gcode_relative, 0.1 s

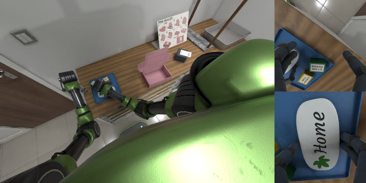R 548 42 822, -1 0 -100, -100 9 1, 87, tips 0 -53 146, 12 51 147, -12 51 147. L 619 214 912, 0 0 -100, 87 49 0, 99, tips 0 59 146, 12 -58 147, -12 -58 147. Base. Camera 88 -29 1593, 38 -21 -90, -48 -87 0

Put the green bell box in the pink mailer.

T1 G91 G1 X0.0 Y0.0 Z0.0 A0.0 B0.0 C0.0 S79.2
T1 M100 (thumb) 0.0 1.2 0.0
T1 M100 (index) 0.0 -1.3 0.0
T1 M100 (middle) 0.0 -1.4 0.0
T2 G91 G1 X0.0 Y0.0 Z0.0 A0.0 B0.0 C0.0 S99.5
